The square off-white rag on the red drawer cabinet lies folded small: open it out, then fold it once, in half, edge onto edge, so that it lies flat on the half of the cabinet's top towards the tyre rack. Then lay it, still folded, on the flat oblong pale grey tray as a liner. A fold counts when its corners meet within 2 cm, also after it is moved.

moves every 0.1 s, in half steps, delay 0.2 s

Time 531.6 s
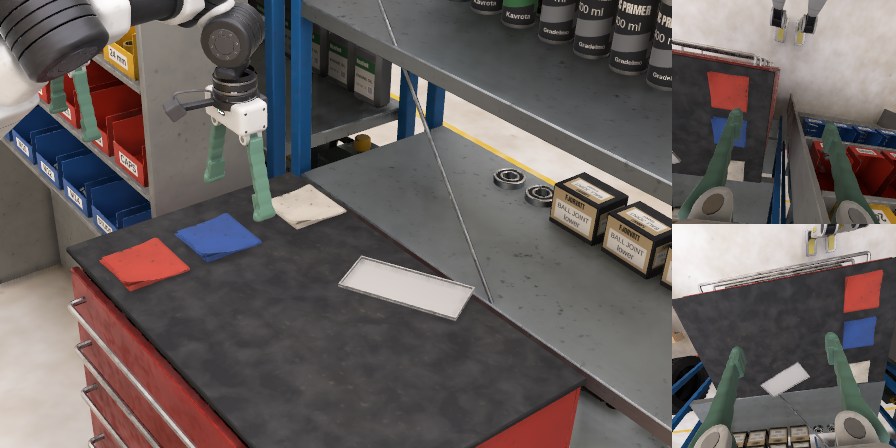C532 R470698580500600500440500580124e424609524 L389711663500600500440500580124e324598691

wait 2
R501500498
R500500496
R500498491502500501500
R502498488504500502500
R503498486
R502498483504502500500
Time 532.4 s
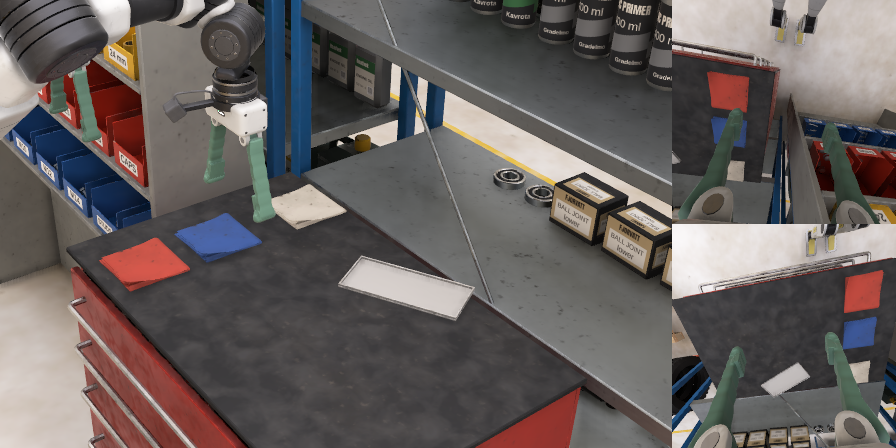C532 R470698579500600501440499580124e424609522 L389711663500600500440500580124e324598691

R501498480504502500500
R502500476505500503500
R500500475505500503500
R501500473508500502500
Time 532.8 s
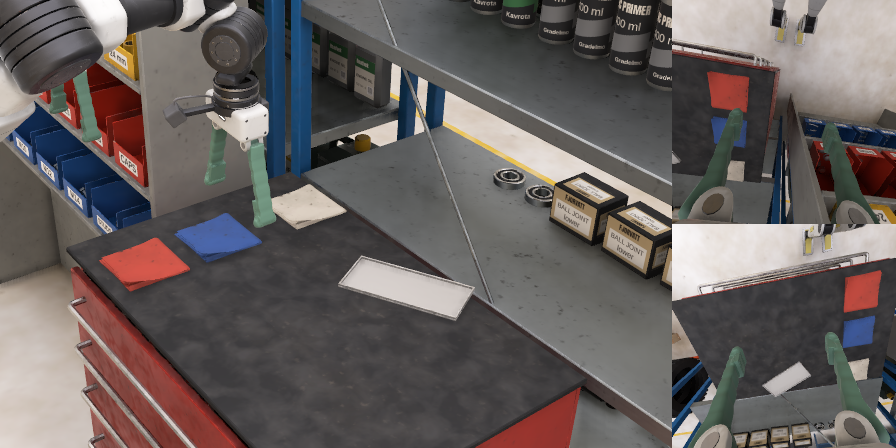C532 R470698575499600504440496580124e423611516 L389711663500600500440500580124e324598691

R500500470508500502500
R498502470510500503500
R496506469509500505500
R496508470509500505500
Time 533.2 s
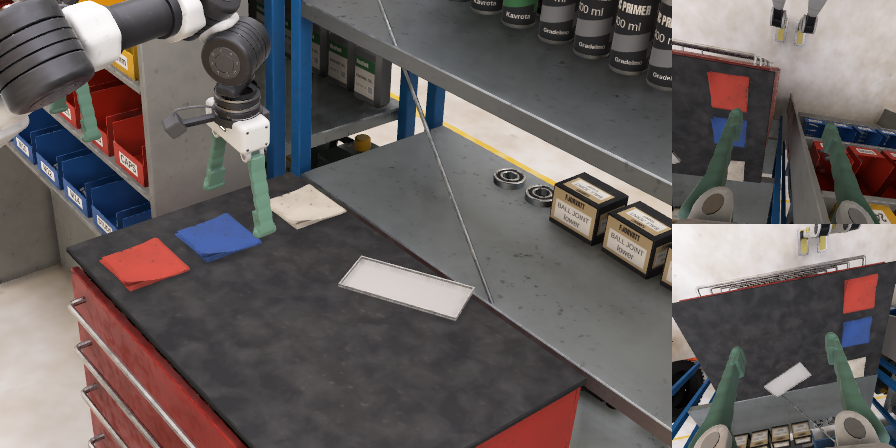C532 R470698569497599510440490580124e421615507 L389711663500600500440500580124e324598691

R496508470512498504500e489522458
R493512471513498505500e488526455
R490514472513498505500
R488516475513496505500
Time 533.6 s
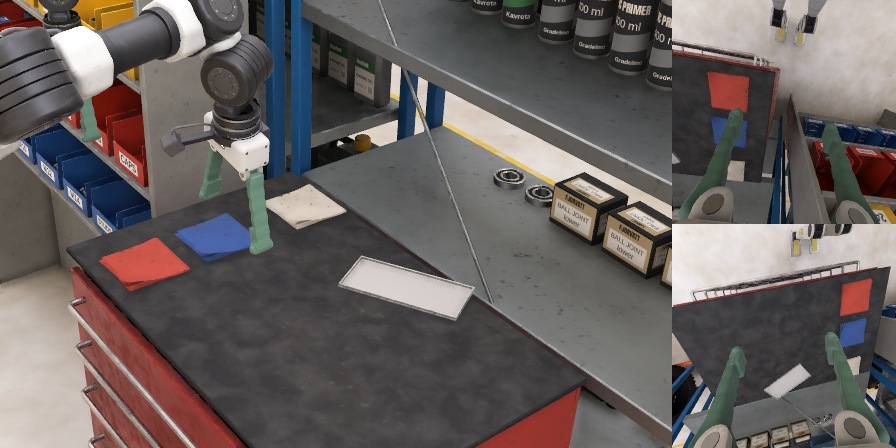C532 R469700563494598518440482578124e419620498 L389711663500600500440500580124e324598691

R489518478515494506500
R487522482517494507500
R484526487518494505500
R481526492518492505500
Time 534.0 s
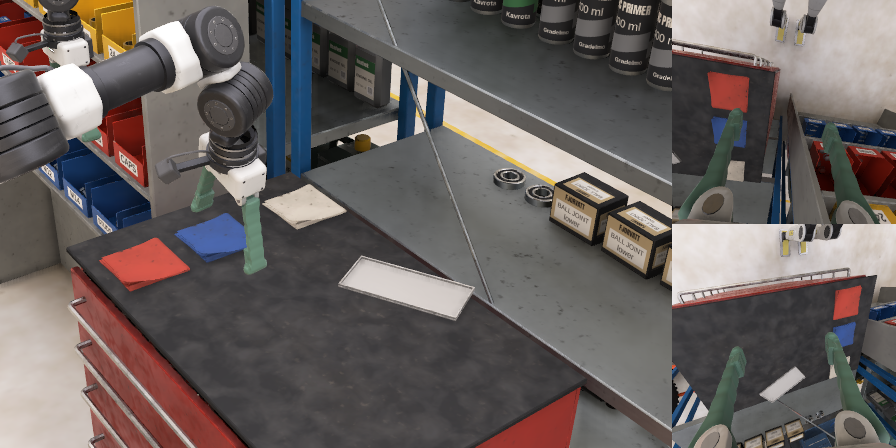C532 R467703558489595529439471573124e418630488 L389711663500600500440500580124e324598691

R482528495520490506500e495554463
R482530499520490504500e495556468
R482532504520488504500
R483534507519488503500
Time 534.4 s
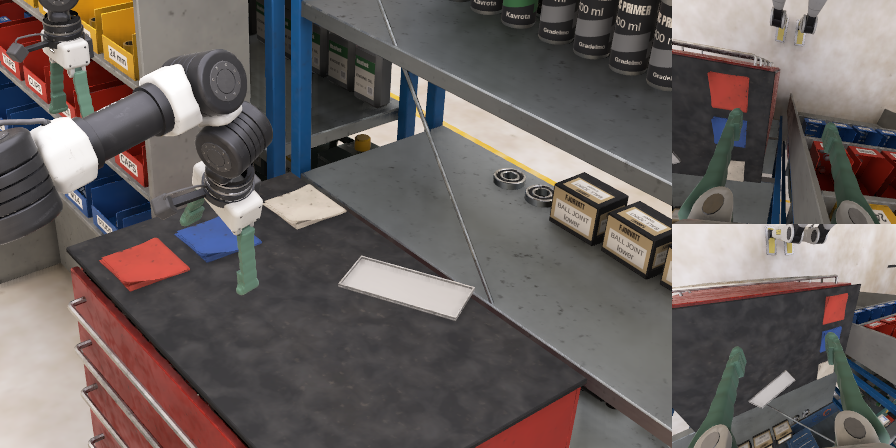C532 R463709556483589542436458564124e416642479 L389710663500600500440500580124e323598691

R487534511518488501500
R488536514516488500500e503560486
R489536517516486500500
R489534521514486499500
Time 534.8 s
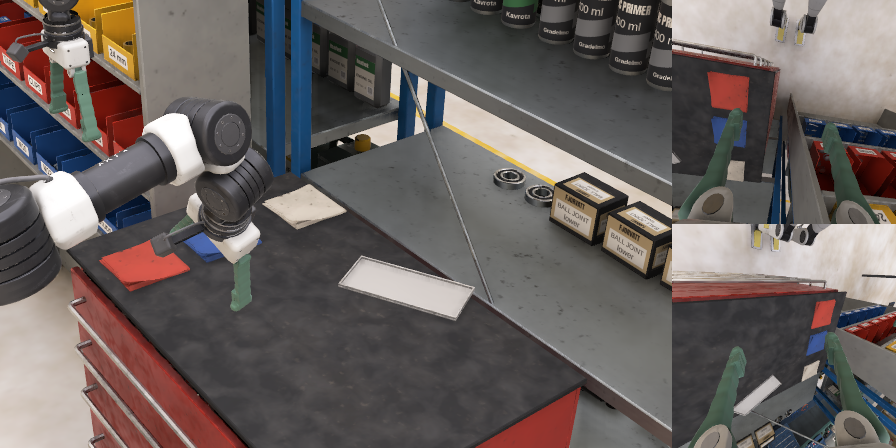C532 R460716558478582552431449552124e417657475 L389711663500600500440500580124e324598691

R488534527514484499500e513556500
R486534534515482497500e517562507
R485534540515482497500e515560510
R484528546516480495500e518552517 Le497500501
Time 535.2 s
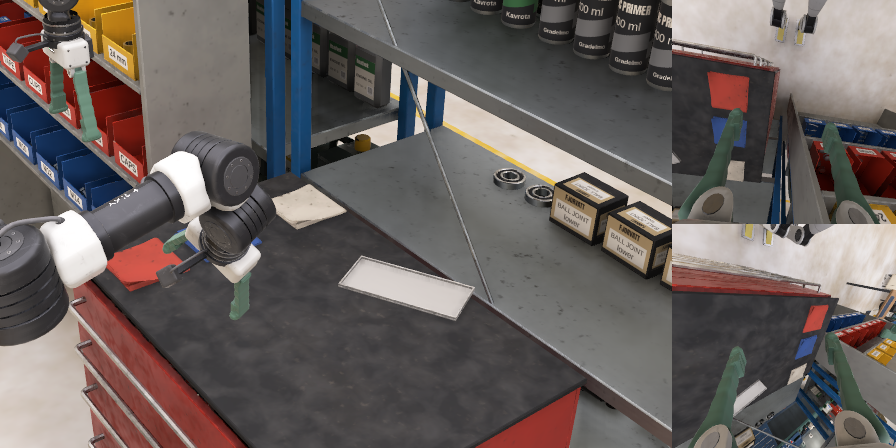C532 R457724563473576558425445537124e420669475 L389711663500600500440500580124e324598691

R480530550516478495500e523550521
R481522560517476493500e525552529
R478528563514474494500e532550538
R478522563514474494500e529542538
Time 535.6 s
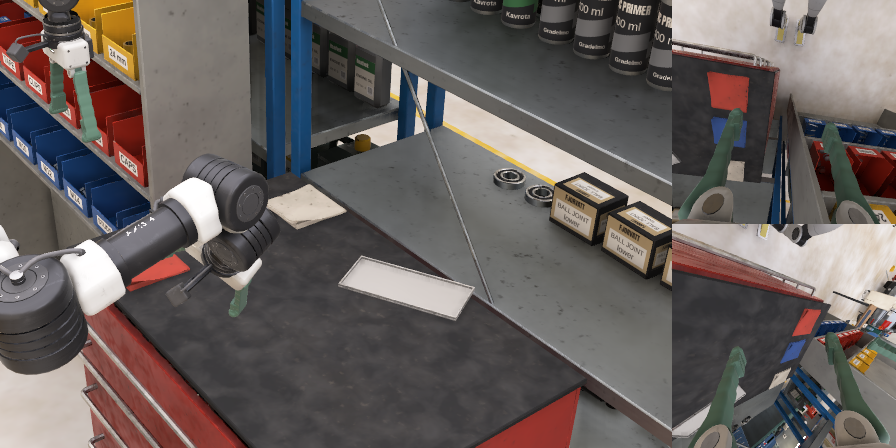C532 R454730573466570563419444518124e424680480 L389710663500600500440500580124e323598691

R477516567515474492500e530534541
R473514567515472490500e531530544
R474512565514470487500e533526549
R476512566515468485500e532520551
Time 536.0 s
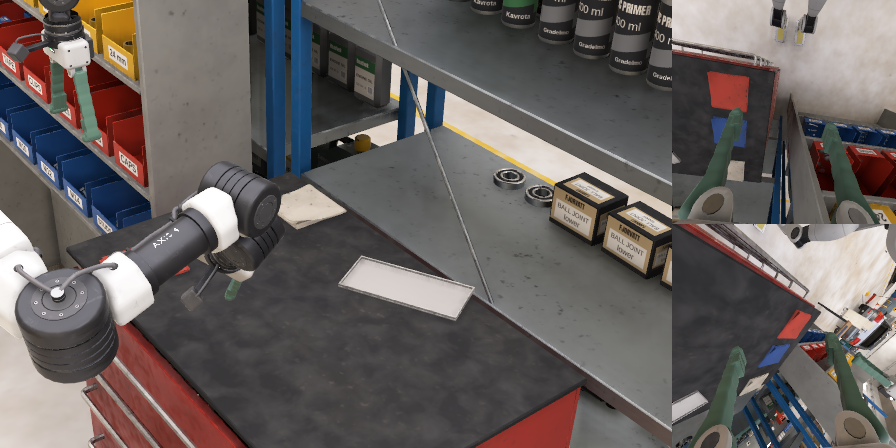C532 R449734587457565562415448496124e431688489 L389711663500600500440500580124e324598691

R482514567517466482500e532512554
R483518566519462478500e534510559
R486518563519460476500e532508563
R487518559520460475500e531498560
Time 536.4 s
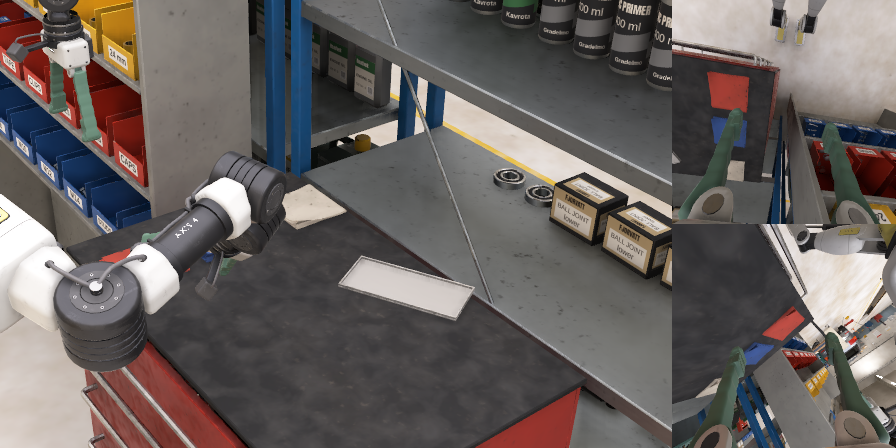C532 R444737602450564558414460469124e439691501 L389711663500600500440500580124e324598691

R488518557519460474500e530490559
R489516555517460473500e528486563
R490514552517460473500e526482562
R493514546518460471500e523476558
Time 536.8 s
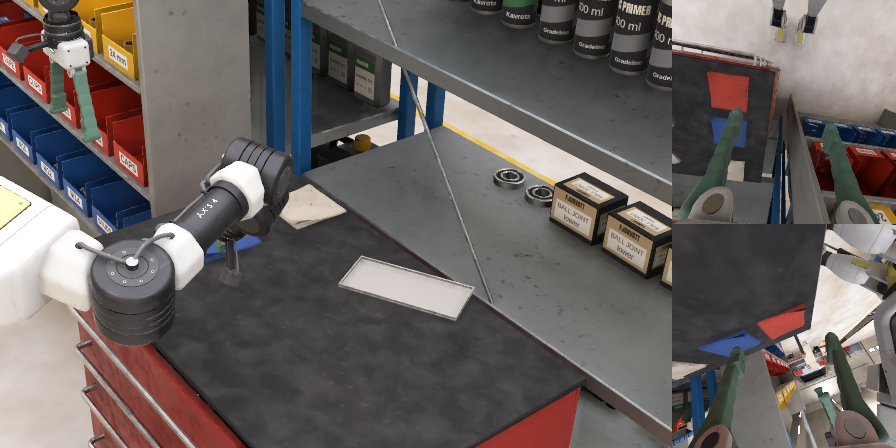C532 R441741614445566551422482439124e445690515 L389711663500600500440500580124e324598691

R496516541515460472500e521472559
R500510538513460471500e520466561
R503510536511460472500e514464558
R505510532511460472500e513462557
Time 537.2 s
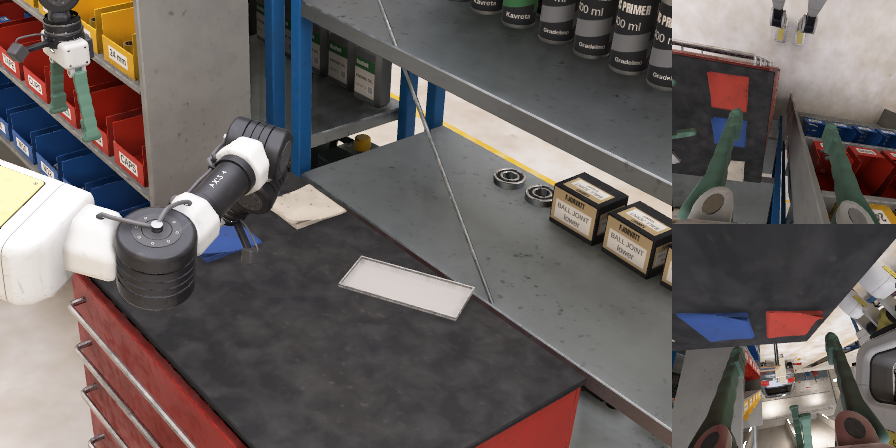C532 R440744624445572543443505418124e450684528 L389710663500600500440500580124e324598691

R510508528509462471500e510458553
R515506524508462472500e507456551
R517502518506464472500e506456548
R521500516505464473500e500454543
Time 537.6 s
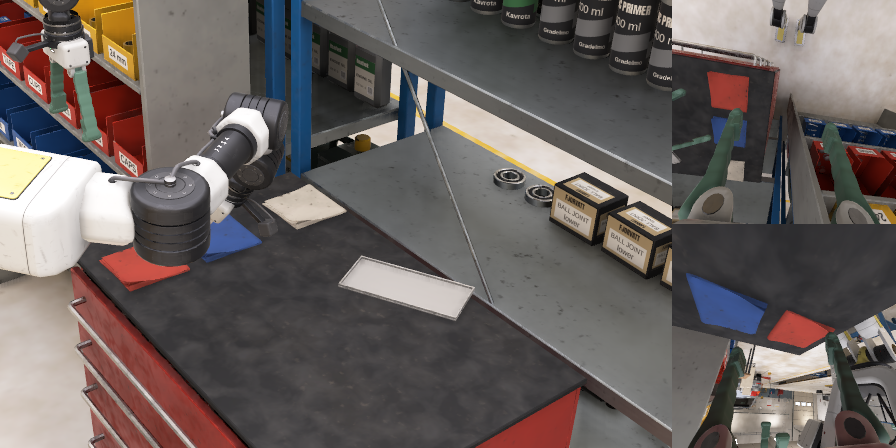C532 R442746631449580532472521406124e452675540 L389711663500600500440500580124e324598691

R526500511504466472500e500452543
R529498509503468474500e497454539
R531496505502470476500e496454537
R536492501500470475500e494454533
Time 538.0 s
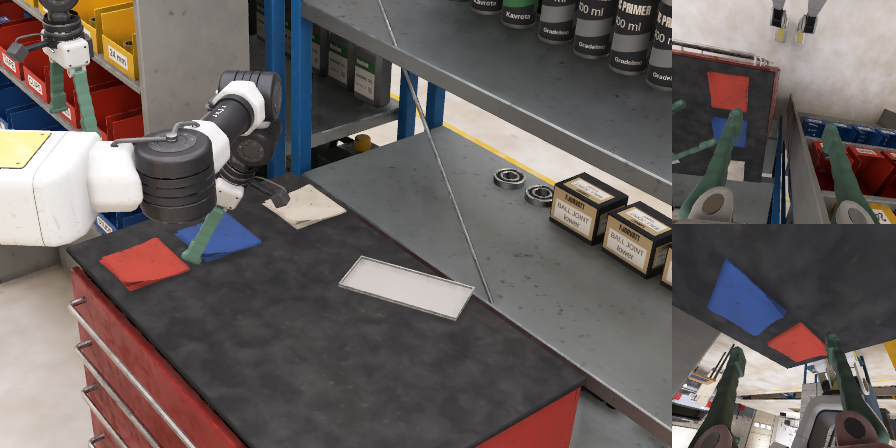C532 R446746634459588523503527404124e452666549 L389711663500600500440500580124e324598691

R538492498497472476500e492456532
R540490494496476478500e491460525
R540488492498478478500e493458521
R542486489497480480500e491458518
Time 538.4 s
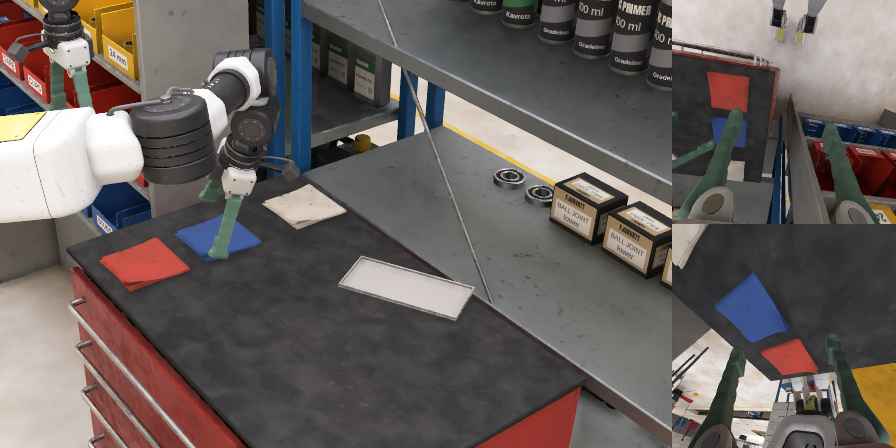C532 R454745634470594515528524407124e451656556 L389711663500600500440500580124e324598691

R542484489494482481500e489462521
R541486488494484481500e490468515
R538484489495486484500e491468513
R536482488494488486500e489472512
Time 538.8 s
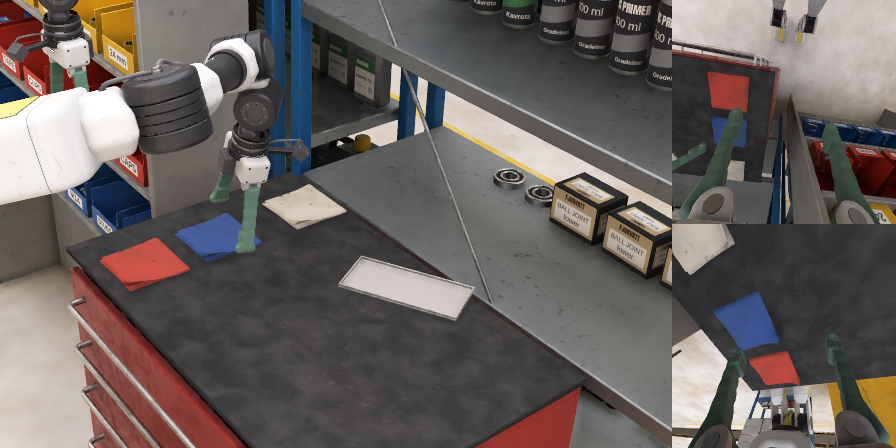C532 R463742631482598509544516411124e449648559 L389711663500600500440500580124e324598691

R533482486494488486500e492472511
R529484488496488486500e494474508
R526488489497490489500e493478505
R525484491496492491500
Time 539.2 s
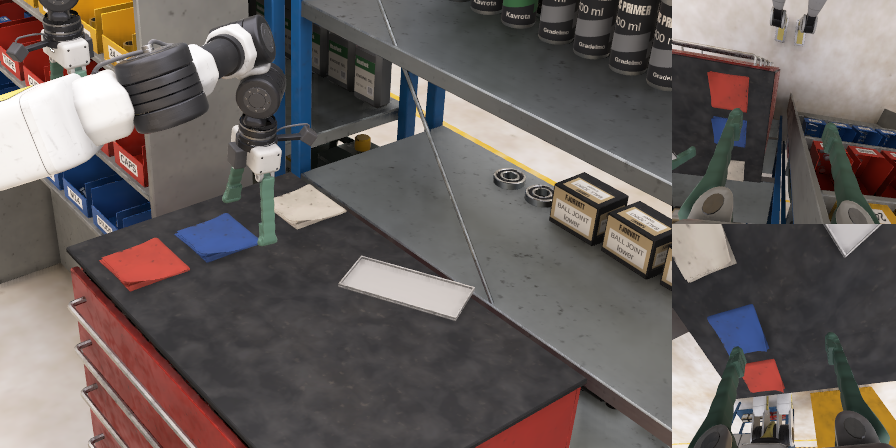C532 R471738629492600504553507416124e447643561 L389711663500600500440500580124e324598691

R519490490495494493500
R514490494497496494500
R514490496498496495500
R509494496
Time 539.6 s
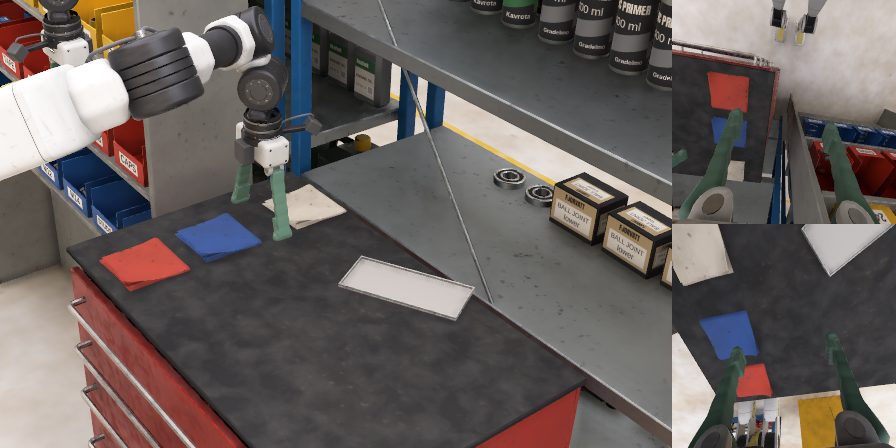C532 R475735627498600501558502419124e446639563 L389711663500600500440500580124e324598691

hold
hold
hold
R505504516502500496488
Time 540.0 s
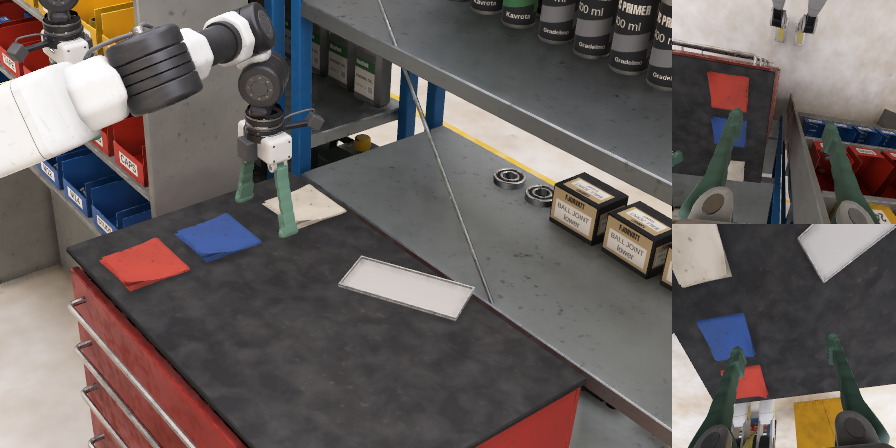C532 R477734626500600500560500420124e445639563 L389711663500600500440500580124e324598691

R509508534504500493475
R516514559507500490500
R521518579509500487466
R524520595511500483500
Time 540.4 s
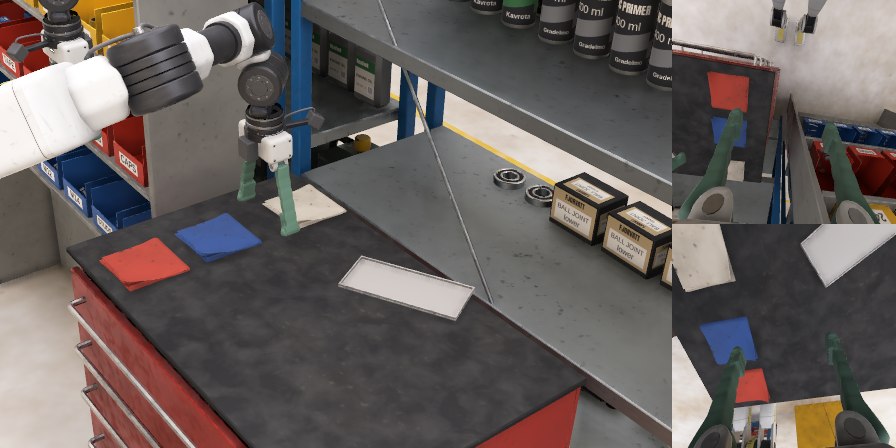C532 R478736631503600502560500420115e445640567 L389711663500600500440500580124e324598691

R525520602514500483479
R526522603514500483500e485520558
R527522601515500481477
R526522603513500480500
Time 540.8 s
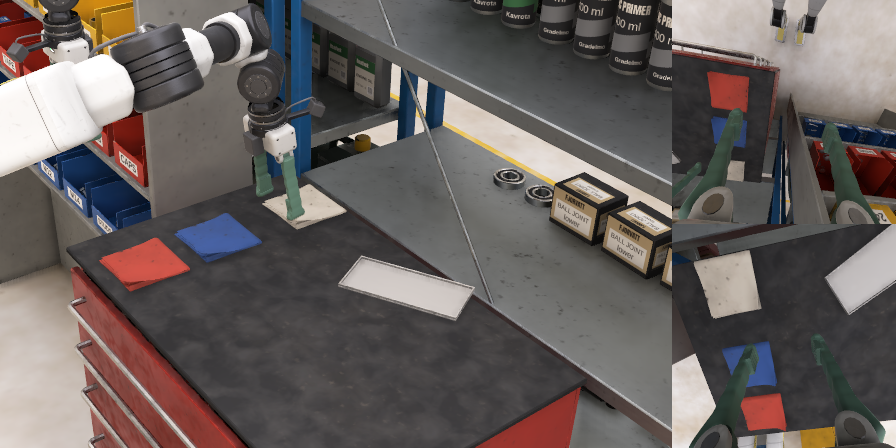C532 R483740651514599510559500420074e443645580 L389711663500600500440500580124e324598691

R527520601515500481500
R525522597514500483500
R524518590513500484500
R519514569510500485500
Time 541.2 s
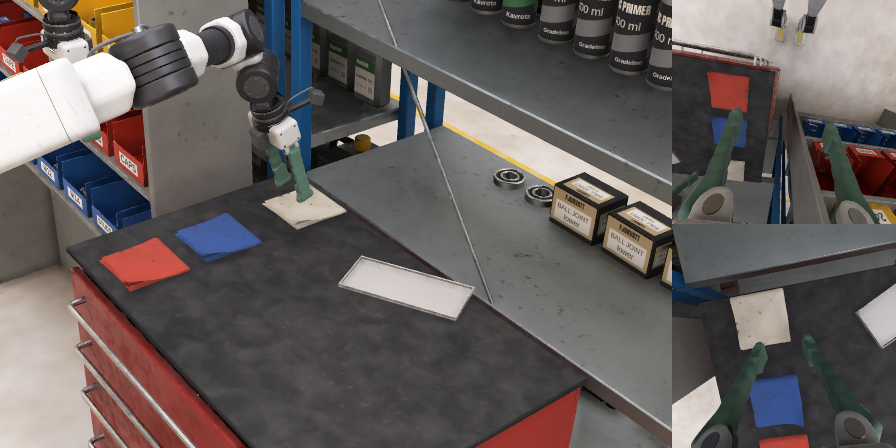C532 R489745672526595519559500420056e439652594 L389711663500600500440500580124e324598691

R512508545507500490500
R507504522
R503500506502500496500
hold
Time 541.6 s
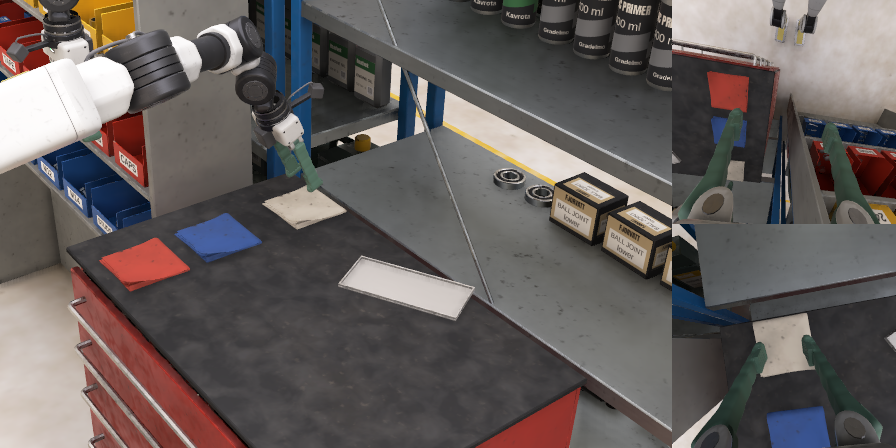C532 R492747685533591524559500420056e435657602 L389711663500600500440500580124e324598691

R500500500
R500502500
R501510503
R502520505
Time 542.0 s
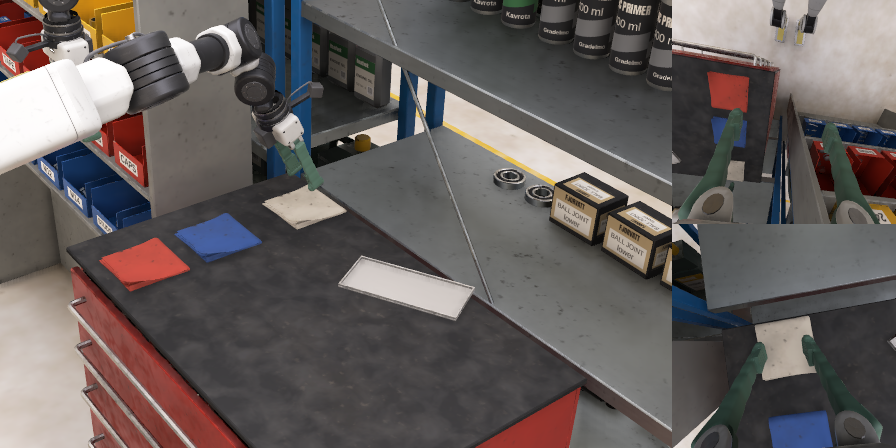C532 R492747685535591525559499419056e435657601 L389711663500600500440500580124e324598691

R501536507502498501500
R500546509
R502546508
R502540505500498500500
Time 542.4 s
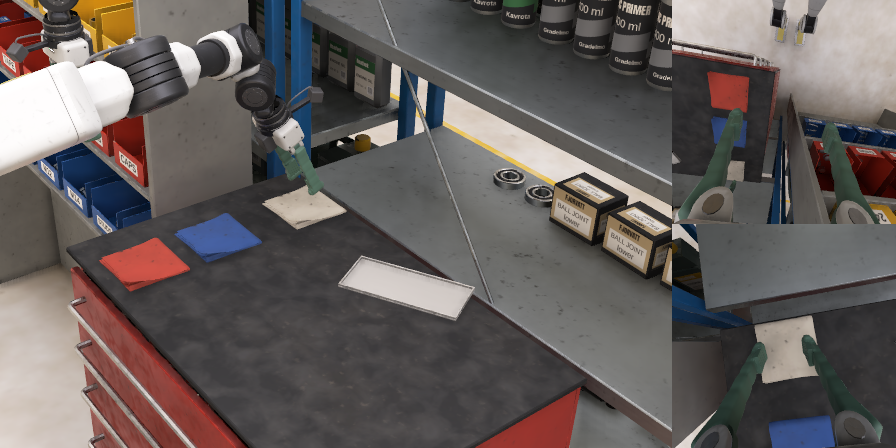C532 R493753686534591526560500420056e435662603 L389711663500600500440500580124e324598691

R499530502
R497520501
R500508500
hold
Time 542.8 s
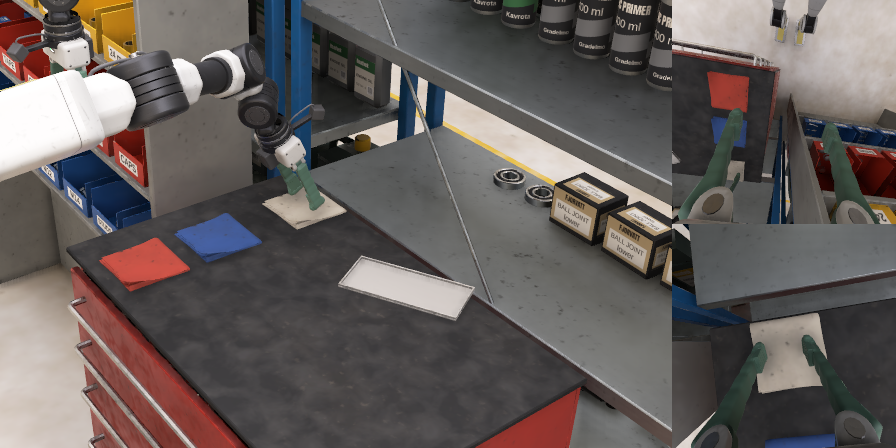C532 R493761687534591526561500420056e434666604 L389711663500600500440500580124e324598691

hold
hold
R500502500
R502504501
R502506501
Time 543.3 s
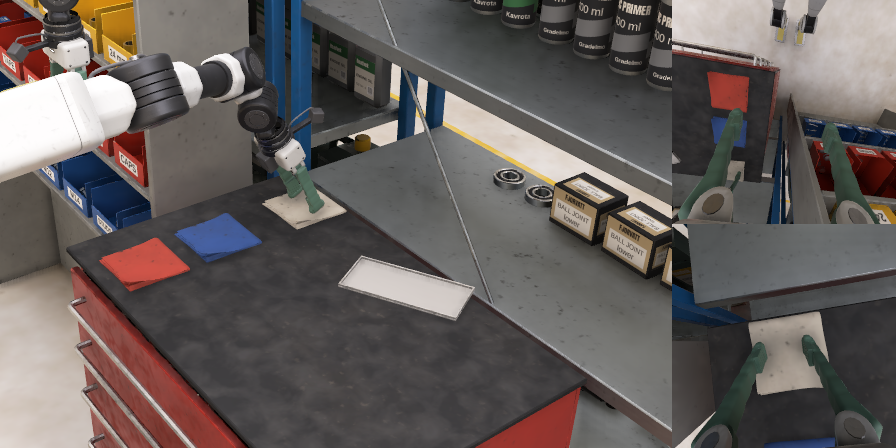C532 R493761687534591526561500420056e434667604 L389711663500600500440500580124e324598691

R502506501
R506506489499500502500
R510508473495498504500
R516510449493494510500
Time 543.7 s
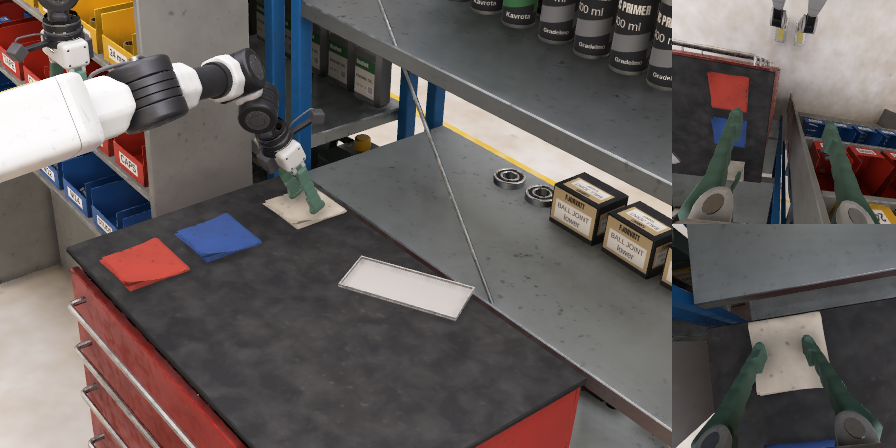C532 R493762687533591526561500421056e434667604 L389711663500600500440500580124e324598691

R522512430490490510500
R525514411486490513500
R521518402484488517500
R513520400482488520500
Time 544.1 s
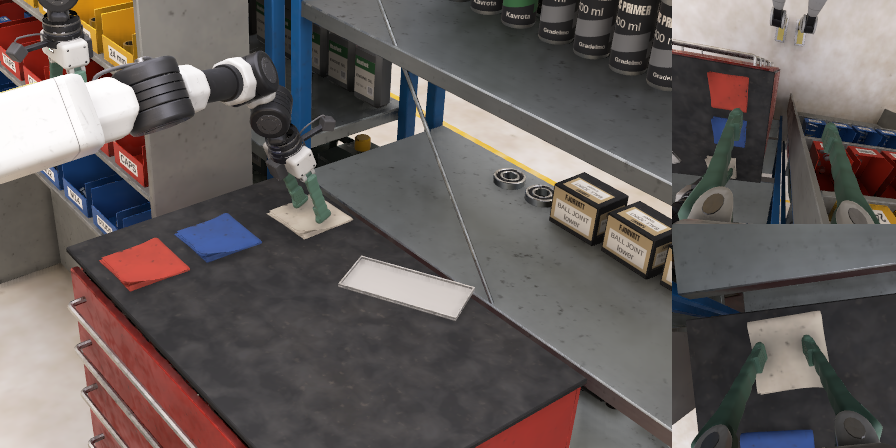C532 R497762674526594522565500424056e439665598 L389711663500600500440500580124e324598691

R502520399480488521500
R484520403478490520500
R470520404479494518500
R457518407483498516500
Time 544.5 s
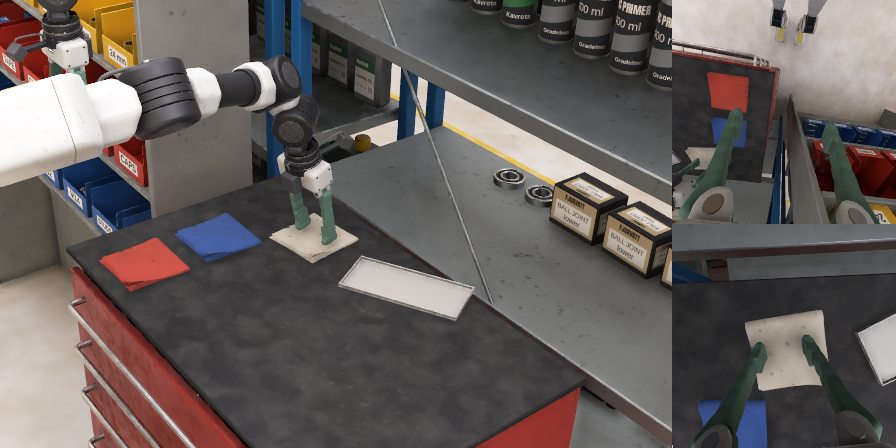C532 R497763655511599512571500430056e442663592 L389711663500600500440500580124e324598691

R447516408487502511500
R442514410490504510500
R438512412491506509500
R437510414493506505500
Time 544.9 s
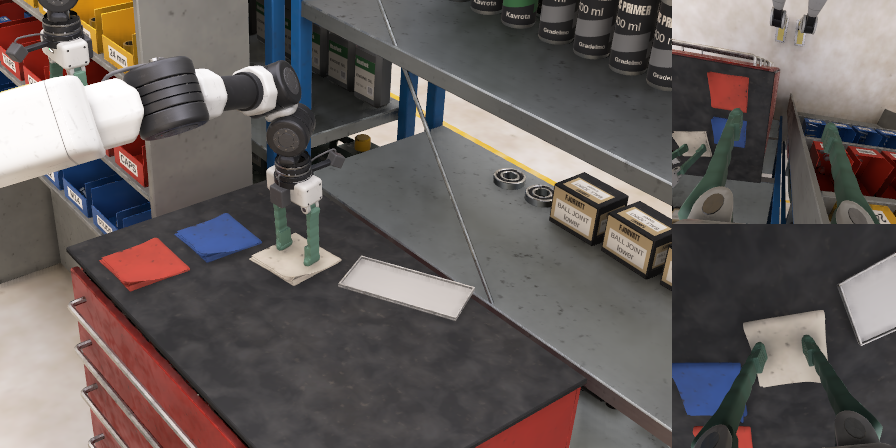C532 R487763637503600503571500430056e447657577 L389711663500600500440500580124e324598691

R436508416495508504500
R435508418498510504500
R435506418496510503500
R435506418496508503500
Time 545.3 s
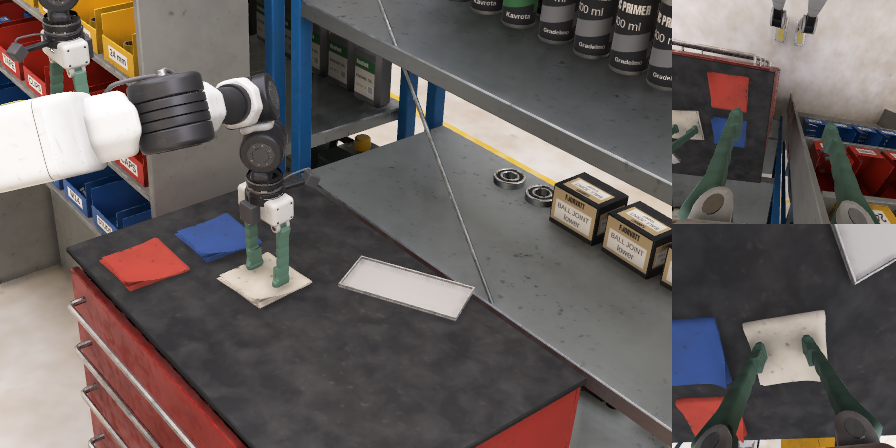C532 R474763620501600501567500426056e450654557 L389711663500600500440500580124e324598691

R438506421499508502500
R442506426499510502500
R447506433499508502500
R459506449496506503500
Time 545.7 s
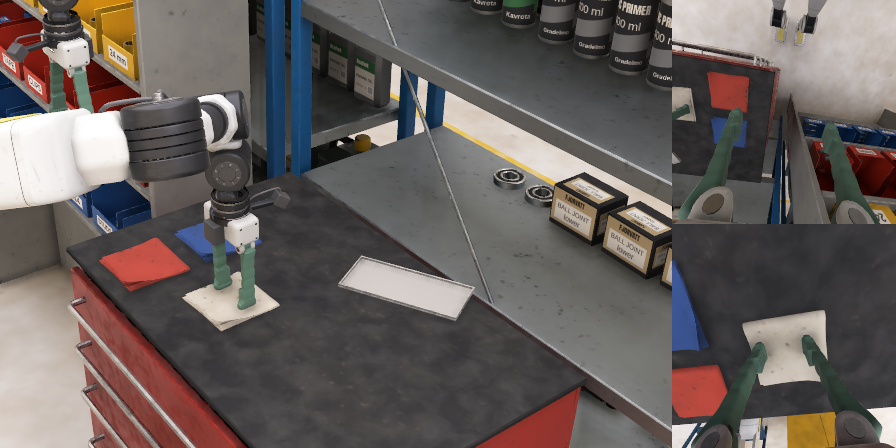C532 R461763604501600501562500421056e450654539 L389711663500600500440500580124e324598691

R473506465496504503500
R487506482
hold
hold
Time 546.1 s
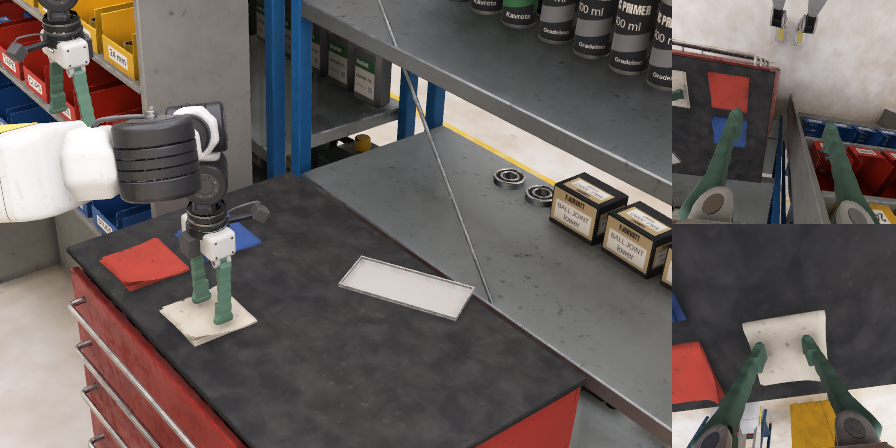C532 R455763597500600500560500420056e450655531 L389711663500600500440500580124e324598691

hold
R499494497500500500490
R499482497500502500490
R500470496500512500490
R499464490500524500500
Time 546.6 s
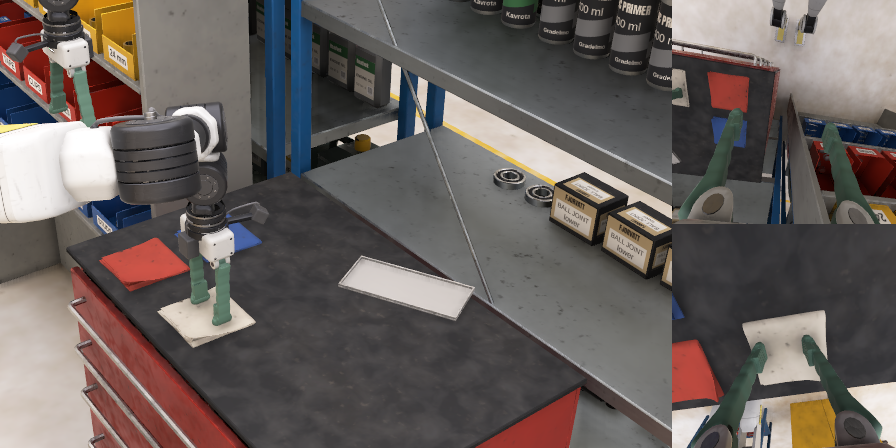C532 R455762596500600500559500419053e449654530 L389711663500600500440500580124e324598691

R496470482500540500504
R496480478499554502500e493492478
R497488476499560502500e493494478
R498492474500562500500
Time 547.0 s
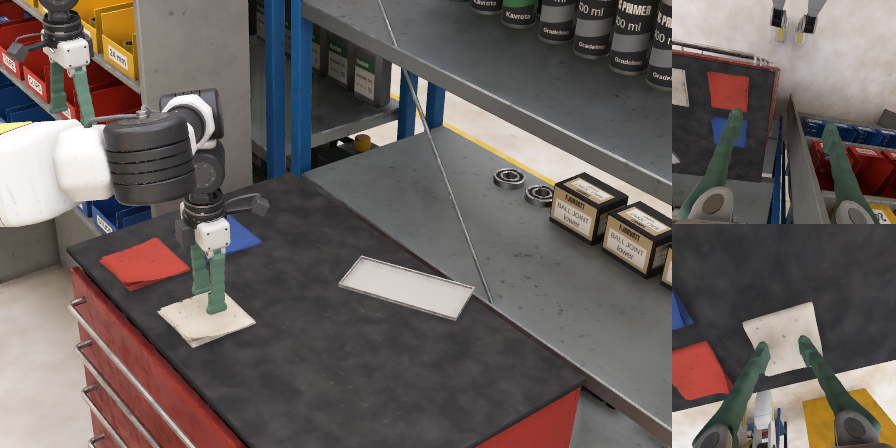C532 R454755594500600500540500408046e448652526 L389711663500600500440500580124e324598691

R498492474500564500500e494492477
R498490474499564502500e491482479
R495488475499564502500e492486477
R495490475500564500500
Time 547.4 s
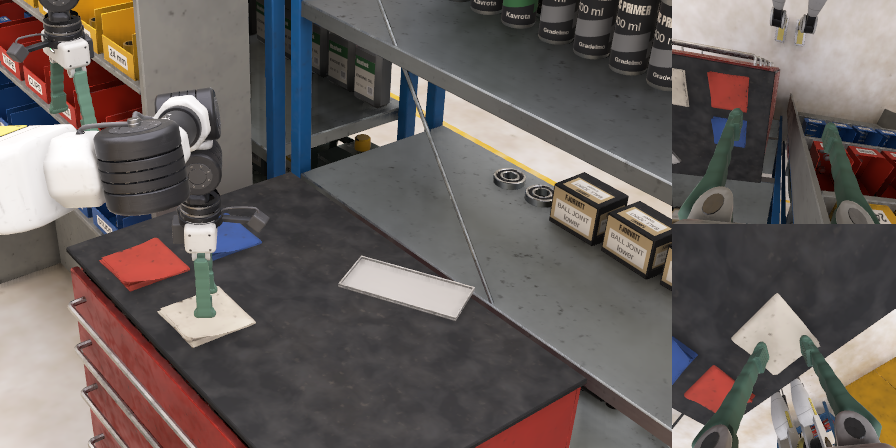C532 R454753589500600501494501400050e446650520 L389711663500600500440500580124e324598691

R496490473498564499500
R498492474499562502500
R497492476499560502500
R496492478500556500500
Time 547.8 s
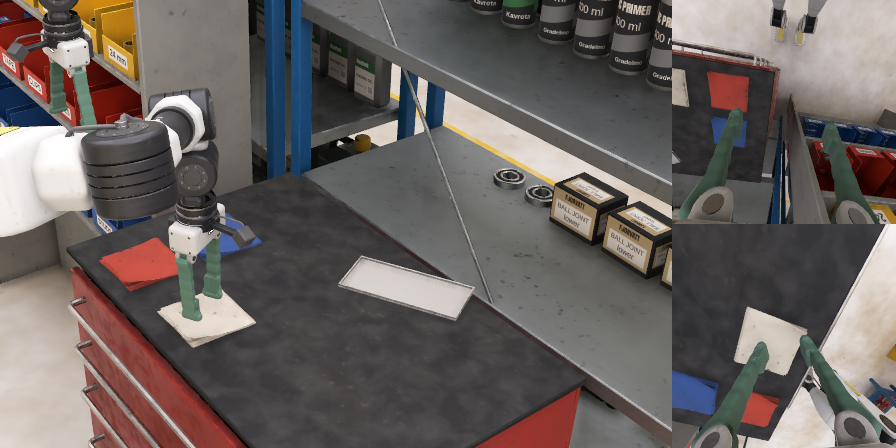C532 R453750583500600500449500414050e444651514 L389711663500600500440500580124e324598691

R498494483500542500500
R498496487499528502500
R498498495499514502500e499492497
hold
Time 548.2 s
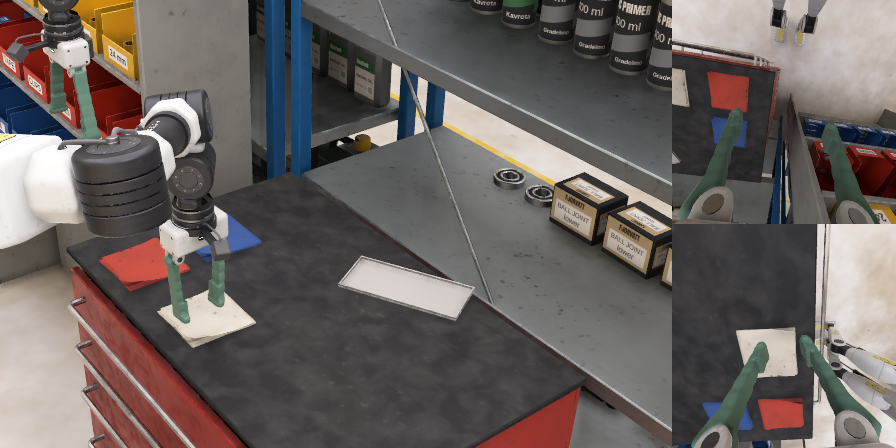C532 R453749578500600501422500437050e442653510 L389711663500600500440500580124e324598691

hold
R500502500498500499500
hold
hold
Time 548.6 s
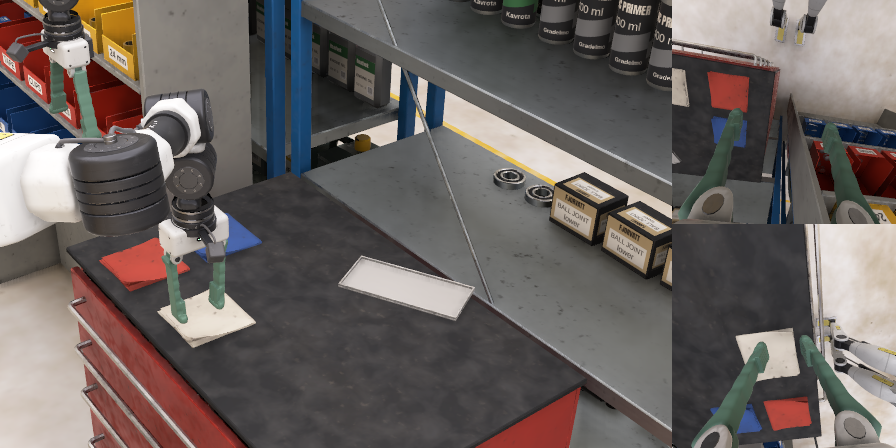C532 R452749578499600500420500440050e442652510 L389711663500600500440500580124e324598691

R498508499
R495520497500502500500
R493534496
R493544496500502500500
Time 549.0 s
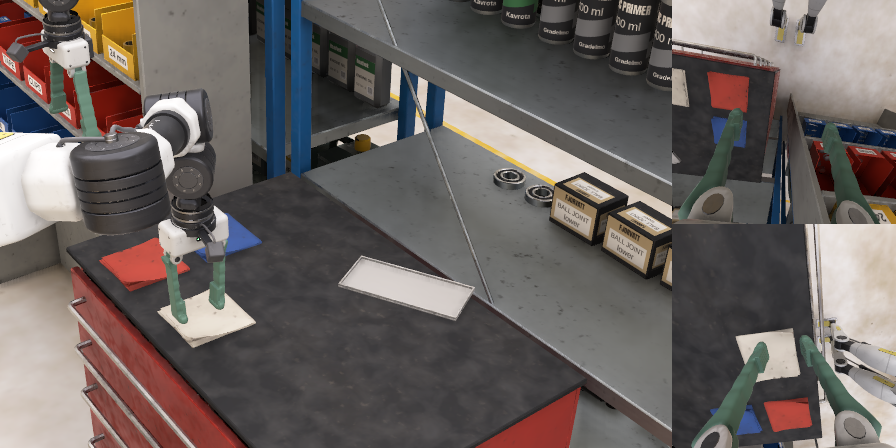C532 R452750578500600500420500441050e443653510 L389711663500600500440500580124e324598691

R495544497
R496540498
R498528499
R498518499
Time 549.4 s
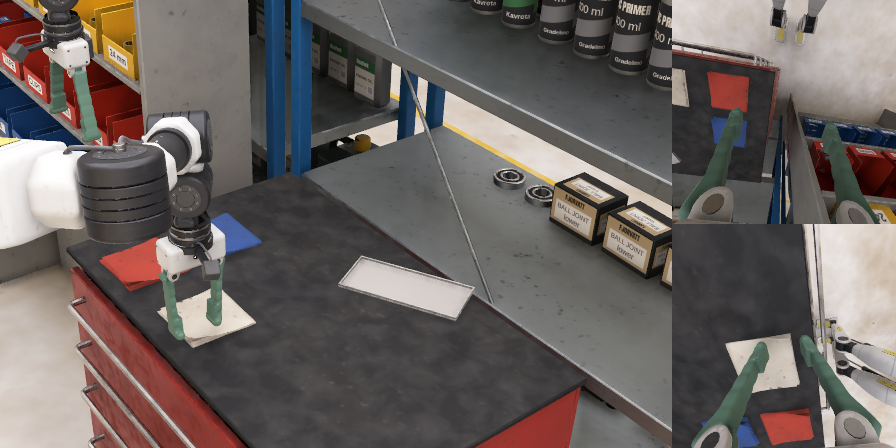C532 R451759577500600500419499442050e444657511 L389711663500600500440500580124e324598691

hold
hold
hold
R500500500501502498460
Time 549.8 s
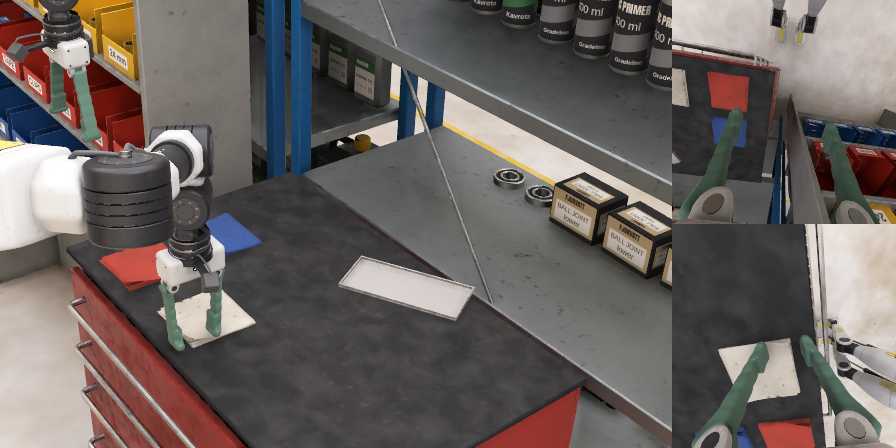C532 R451762577500600500419500442050e444658511 L389711663500600500440500580124e324598691

R500500500501502498460
R500500500500500500460
hold
R500502500500500500461
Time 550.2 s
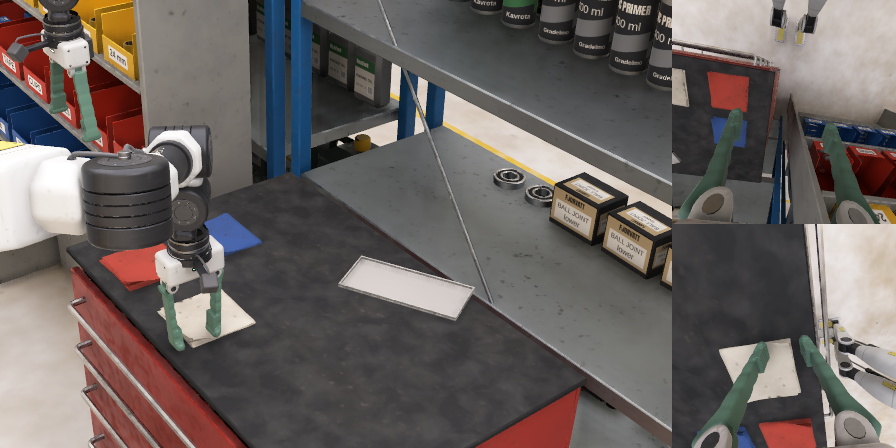C532 R451762577500600500418500442039e444658511 L389711663500600500440500580124e324598691

hold
hold
hold
hold
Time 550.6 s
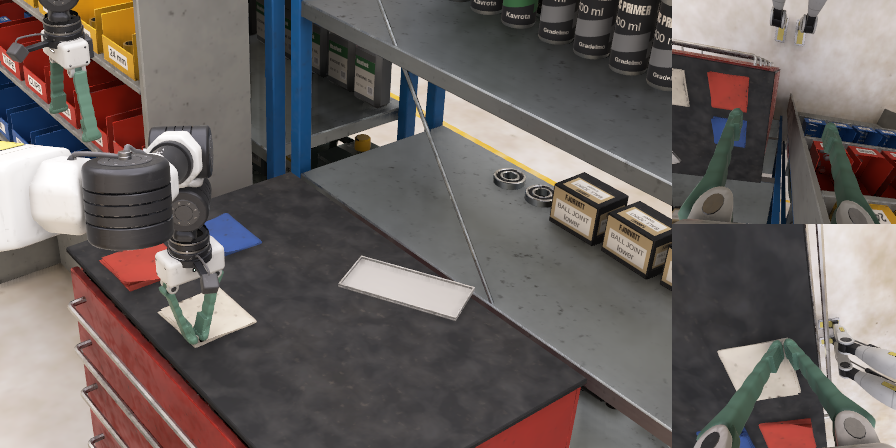C532 R451762577500600500418500442001e444658511 L389711663500600500440500580124e324598691

hold
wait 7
R506490506
R514478512
R531472523
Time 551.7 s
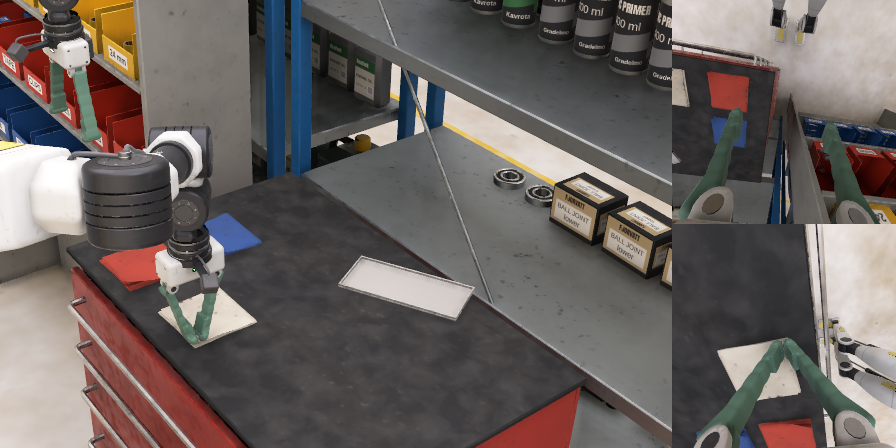C532 R451762577500600500418500442001e444658511 L389711663500600500440500580124e324598691

R546472534e511478538
R560478544e512476550
R569486549e517482561
R574492553e518488569
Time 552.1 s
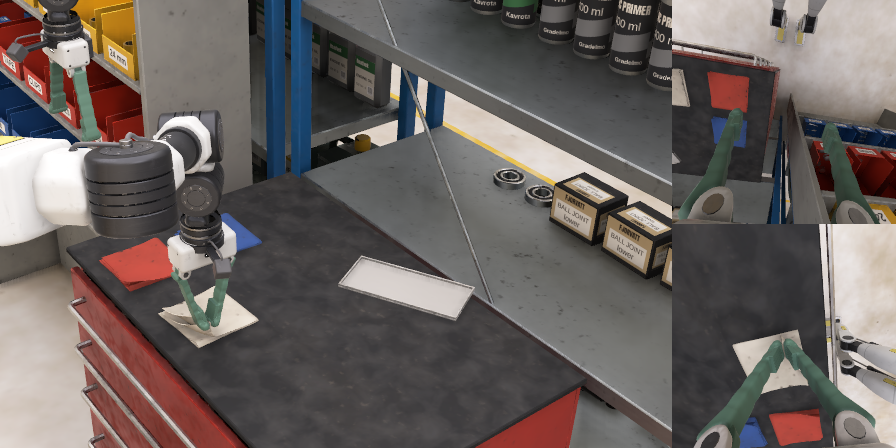C532 R458756583500600500418500442001e446654518 L389711663500600500440500580124e324598691

R573498550500500500500e517494570
R575500551e514498571
R573504550e512500575
R570510551
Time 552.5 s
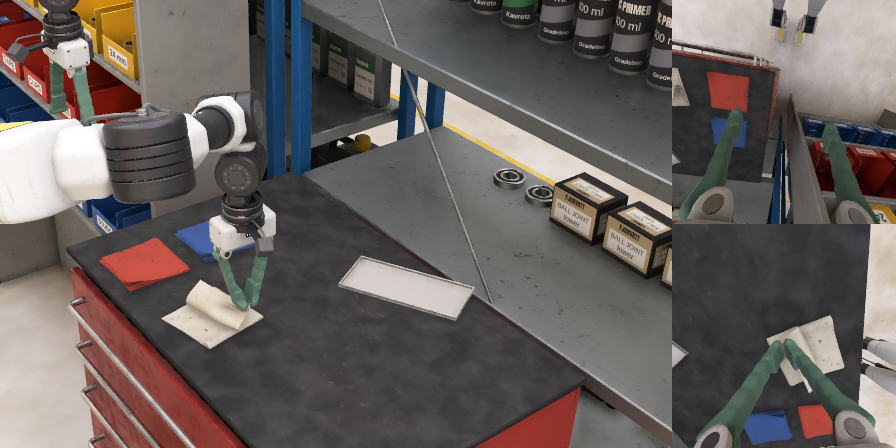C532 R474755594499600500418499442001e449652533 L389711663500600500440500580124e324598691

R570518551
R567524548
R560528541
R545524531
